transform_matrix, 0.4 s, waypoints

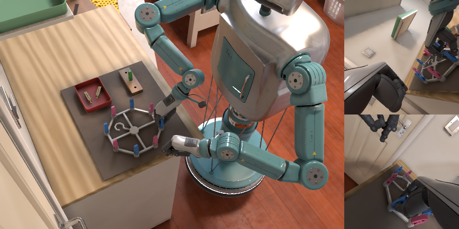R 444 2 57, 10 -2 -99, 99 -1 10, 1, tips 15 38 124, 15 62 126, 7 45 63. L 512 169 131, 44 -21 -87, -63 61 -47, 0, tips 21 -44 80, 17 -48 124, 6 -44 74. Base. Camera 844 666 1245, -31 -47 -82, -87 48 6
right matrix: 0.012 0.994 0.105 0.444 1.000 -0.011 -0.019 0.002 -0.017 0.105 -0.994 0.057; gripper: 0.001; thumb: 0.015 0.038 0.124; index: 0.015 0.062 0.126; middle: 0.007 0.045 0.063
left matrix: -0.634 -0.634 0.444 0.512 -0.761 0.614 -0.211 0.169 -0.139 -0.471 -0.871 0.131; gripper: 0.000; thumb: 0.021 -0.044 0.080; index: 0.017 -0.048 0.124; middle: 0.006 -0.044 0.074
base: 0.000 0.000 0.000

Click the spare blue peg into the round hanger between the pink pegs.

right matrix: 0.012 0.995 0.103 0.445 1.000 -0.010 -0.018 -0.005 -0.017 0.104 -0.994 0.101; gripper: 0.016; thumb: 0.016 0.024 0.124; index: 0.015 0.071 0.125; middle: 0.007 0.044 0.067
left matrix: -0.634 -0.634 0.444 0.512 -0.761 0.614 -0.211 0.168 -0.139 -0.471 -0.871 0.131; index: 0.017 -0.047 0.124; middle: 0.006 -0.043 0.075
